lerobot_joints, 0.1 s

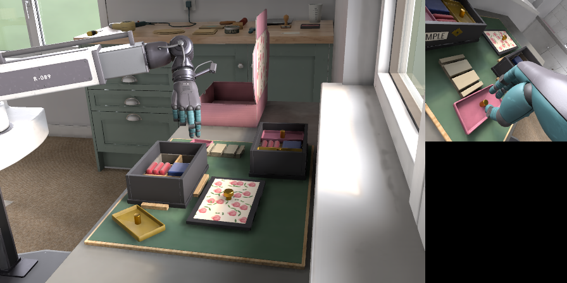R joints -19 96 100 -37 -95 87, 645 86 69, 0 0 -100, 31 -95 0, 21, tips 15 30 122, 23 65 123, 6 65 123, -9 31 78, -18 32 70. Torso joints 512. Base. Camera 939 -1020 502, -20 90 -38, 98 20 -4
{"j1.pos": -18.8, "j2.pos": 95.6, "j3.pos": 100.4, "j4.pos": -37.1, "j5.pos": -94.9, "j6.pos": 87.3, "grip.pos": 22, "thumb_x.pos": 15.0, "thumb_y.pos": 29.7, "thumb_z.pos": 122.3, "index_x.pos": 23.5, "index_y.pos": 65.3, "index_z.pos": 123.1, "middle_x.pos": 6.2, "middle_y.pos": 65.2, "middle_z.pos": 122.9, "ring_x.pos": -8.9, "ring_y.pos": 31.4, "ring_z.pos": 78.4, "little_x.pos": -17.9, "little_y.pos": 32.0, "little_z.pos": 70.0, "t1.pos": 511.8, "forward.pos": 0.0, "left.pos": 0.0, "turn_left.pos": 0.0}

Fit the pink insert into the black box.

{"j1.pos": -18.7, "j2.pos": 95.6, "j3.pos": 98.7, "j4.pos": -37.1, "j5.pos": -94.5, "j6.pos": 86.9, "grip.pos": 22, "thumb_x.pos": 15.1, "thumb_y.pos": 30.1, "thumb_z.pos": 122.7, "index_x.pos": 23.5, "index_y.pos": 65.3, "index_z.pos": 122.2, "middle_x.pos": 6.1, "middle_y.pos": 65.0, "middle_z.pos": 122.1, "ring_x.pos": -9.0, "ring_y.pos": 31.7, "ring_z.pos": 77.6, "little_x.pos": -17.6, "little_y.pos": 32.3, "little_z.pos": 70.8, "t1.pos": 511.8, "forward.pos": 0.0, "left.pos": 0.0, "turn_left.pos": 0.0}
